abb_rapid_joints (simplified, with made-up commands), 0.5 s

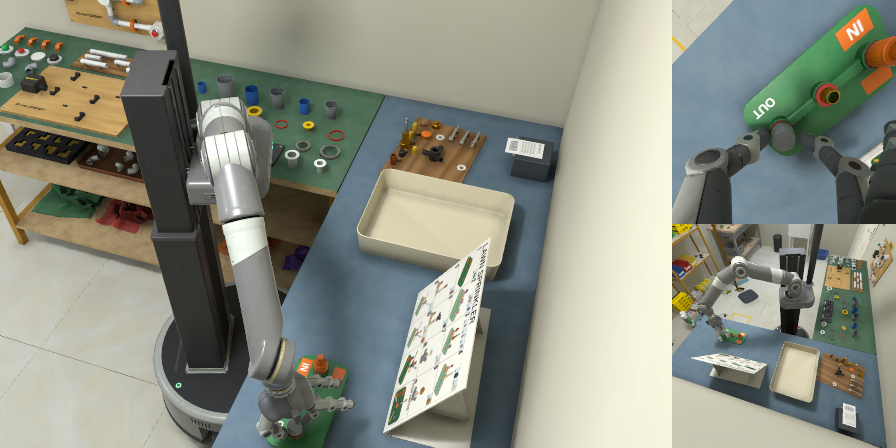R joints 79 59 4 72 -12 60 -124, 246 -644 63, 10 5 -99, 87 47 12, 37, tips 0 -31 176, 30 124 157, 0 29 178, -30 125 157. Torso joints 828. Base. Camera 337 -1371 1413, 0 70 -71, 100 -1 0
MoveAbsJ [78.7,58.7,3.6,71.6,-11.7,60.2,-124.2], v10, fine, tool0;
g_MoveTo 37.1;
Set_thumb [0.0,-31.2,175.9];
Set_index [30.3,124.4,157.0];
Set_middle [0.0,29.2,178.3];
Set_ring [-30.3,125.0,156.7];
Set_torso [828.5];
Set_base [0.0,0.0,0.0];

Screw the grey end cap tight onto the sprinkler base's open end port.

MoveAbsJ [81.2,62.5,11.3,64.7,-27.4,70.1,-167.5], v80, fine, tool0;
g_MoveTo 26.0;
Set_thumb [0.0,-26.2,175.9];
Set_index [30.3,124.4,156.9];
Set_middle [0.0,21.9,178.3];
Set_ring [-30.3,124.8,156.9];
Set_base [-0.1,0.0,0.0];
